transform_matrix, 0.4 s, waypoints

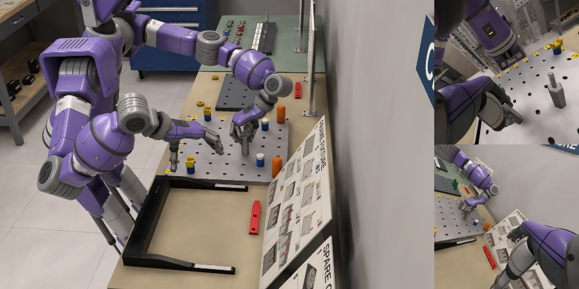R 389 -383 243, 14 10 -99, 81 56 17, 96, tips 15 -12 123, 21 106 124, 4 106 125, -13 107 122. L 473 -18 63, -1 -1 -100, 98 17 -1, 14, tips 16 -31 124, 24 -59 125, 6 -61 125, -10 -42 56. Base. Camera 626 -1335 924, -15 82 -55, 99 15 -6
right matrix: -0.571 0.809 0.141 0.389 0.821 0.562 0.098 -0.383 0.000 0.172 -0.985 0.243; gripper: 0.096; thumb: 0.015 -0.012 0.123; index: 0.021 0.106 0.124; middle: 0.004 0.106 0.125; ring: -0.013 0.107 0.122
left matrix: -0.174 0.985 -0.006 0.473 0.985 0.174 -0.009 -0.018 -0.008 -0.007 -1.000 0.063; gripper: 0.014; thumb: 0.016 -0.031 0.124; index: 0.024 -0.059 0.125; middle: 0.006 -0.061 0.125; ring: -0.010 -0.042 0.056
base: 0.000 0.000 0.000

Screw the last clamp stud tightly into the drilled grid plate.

right matrix: -0.570 0.809 0.142 0.388 0.821 0.562 0.099 -0.383 0.000 0.173 -0.985 0.243
left matrix: -0.174 0.985 0.002 0.473 0.985 0.174 0.003 -0.019 0.002 0.003 -1.000 0.064; gripper: 0.002; thumb: 0.016 -0.030 0.124; index: 0.024 -0.060 0.125; middle: 0.006 -0.062 0.125; ring: -0.010 -0.041 0.056
